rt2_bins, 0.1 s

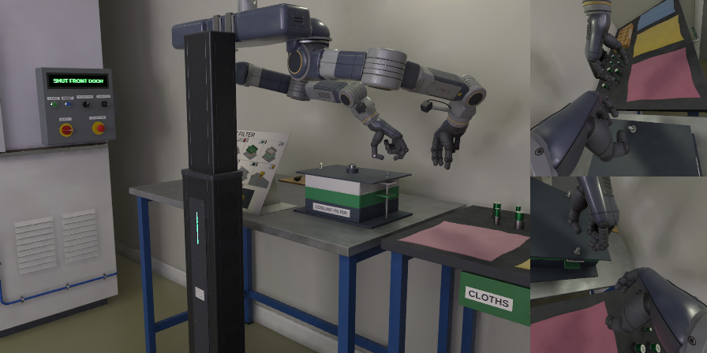R 372 -477 1057, 0 0 -100, 66 76 0, 52, tips 15 13 124, 23 80 126, 7 80 125, -10 41 66, -22 40 59. L 327 -322 1052, 0 0 -100, -58 82 0, 15, tips 17 -26 107, 18 -68 108, 6 -44 74, -10 -40 66, -21 -39 59. Base. Camera -962 -1181 1270, 66 73 -17, 74 -67 -1

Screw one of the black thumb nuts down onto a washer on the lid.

0 128 128 128 128 128 128 116 128 128 128 128 128 128 128 128 128 128 128 128 128 128 128 128 128 128 128 128 128 214 128 128 128 128 127 129 128 128 128 128 128 128 128 128 128 128 128 128
